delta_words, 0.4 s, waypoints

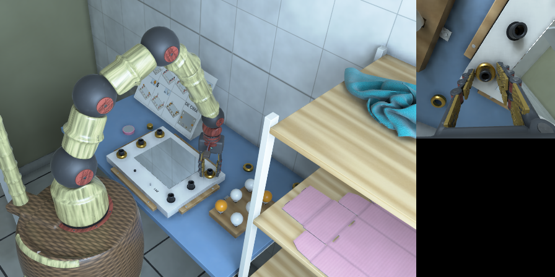R 64 1251 1229, 1 100 1, -98 1 18, 48. Base. Camera 1307, 3 66 75, 100 -5 0

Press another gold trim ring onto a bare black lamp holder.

R up 5 away 1 open 6 B500500500
